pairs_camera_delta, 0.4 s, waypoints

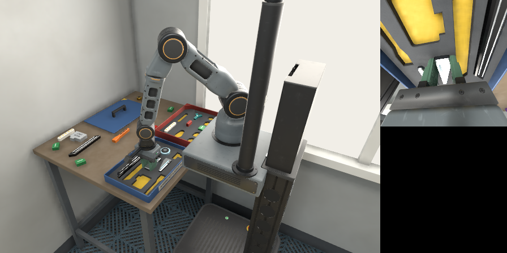R -175 164 1118, -1 83 55, -87 -28 40, 29. Base. Camera 1606, 1 -84 -55

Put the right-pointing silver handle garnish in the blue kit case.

position x=+0 y=+2 z=+1 rotation rx=+0.0 ry=+0.0 rz=+0.1 grip=+15 | base forward=+0 left=+0 turn_left=+0.0
